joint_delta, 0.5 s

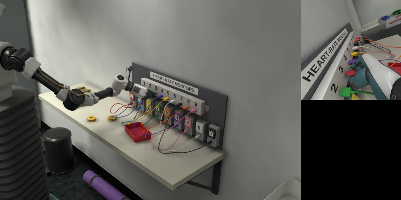R joints 16 45 66 -22 -58 151, 473 -732 1063, 76 -47 -46, -54 -84 -3, 2, tips 9 38 122, 15 64 127, 7 45 62, -10 44 55, -22 42 51. Torso joints 444. Base. Camera -1237 -1391 1829, 85 34 -41, 37 -93 1

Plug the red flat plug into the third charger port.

R520494479488522498498t508526489i508463482m500500500r500500500l500500500 B500500500
